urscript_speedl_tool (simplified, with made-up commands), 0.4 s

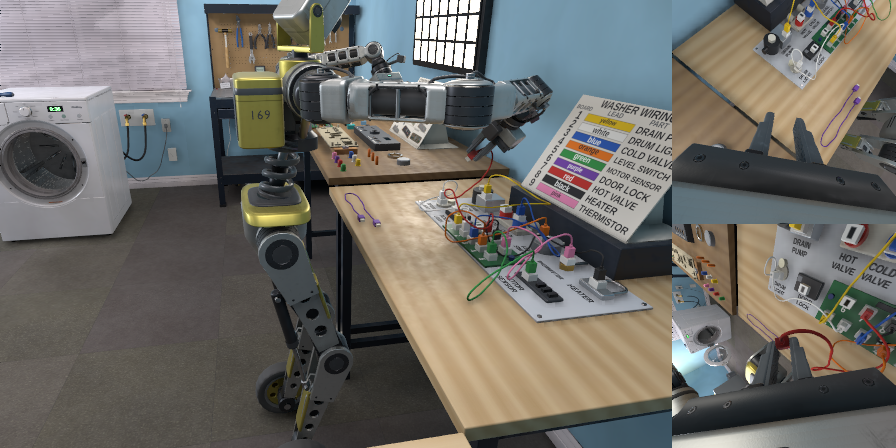R 355 288 1162, -38 76 52, 56 64 -53, 17. L 206 244 1596, 36 81 -45, -78 0 -62, 28. Base. Camera 515, 0 39 92, 100 0 0

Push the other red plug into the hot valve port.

right: speedl(in_tool([0.192, 0.091, 0.005, -0.29, 0.20, -1.33]), a=5)
right: rq_move(255)
left: speedl(in_tool([0.000, 0.000, 0.000, 0.00, 0.00, 0.00]), a=5)
left: rq_move(190)
set_base([0.000, 0.000, 0.000])
